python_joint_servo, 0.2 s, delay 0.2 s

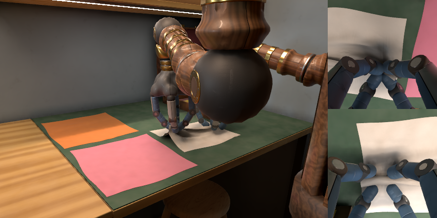R joints -21 -6 3 107 4 -103 -36, 462 -101 17, -4 6 -100, 57 82 3, 31, tips 0 -27 176, 24 0 175, 0 24 175, -25 0 175. L joints 6 -9 -23 113 4 -105 -17, 434 73 44, -3 -12 -99, -82 57 -4, 5, tips 0 13 176, 10 1 174, 1 -11 174, -11 -2 175. Torso joints 528. Base. Camera -223 471 324, 85 -46 -28, -47 -88 3
right.servo_j([-0.367, -0.097, 0.056, 1.871, 0.075, -1.790, -0.633])
right.gripper.move(0.031)
right.move_thumb(0.000, -0.027, 0.176)
right.move_index(0.024, 0.000, 0.175)
right.move_middle(0.000, 0.024, 0.175)
right.move_ring(-0.025, 0.000, 0.175)
left.servo_j([0.105, -0.159, -0.404, 1.980, 0.063, -1.830, -0.293])
left.gripper.move(0.005)
left.move_thumb(0.000, 0.013, 0.176)
left.move_index(0.010, 0.001, 0.174)
left.move_middle(0.001, -0.011, 0.174)
left.move_ring(-0.011, -0.002, 0.175)
torso.move(0.528)
base.move(0.000, 0.000, 0.000)

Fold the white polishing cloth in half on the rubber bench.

right.servo_j([-0.361, -0.095, 0.063, 1.861, 0.076, -1.789, -0.646])
right.gripper.move(0.021)
right.move_thumb(0.000, -0.022, 0.174)
right.move_index(0.018, 0.000, 0.173)
right.move_middle(0.000, 0.018, 0.174)
right.move_ring(-0.019, 0.000, 0.173)
left.gripper.move(0.000)
left.move_thumb(0.000, 0.010, 0.174)
left.move_index(0.007, 0.000, 0.173)
left.move_middle(0.000, -0.008, 0.173)
left.move_ring(-0.006, 0.000, 0.171)
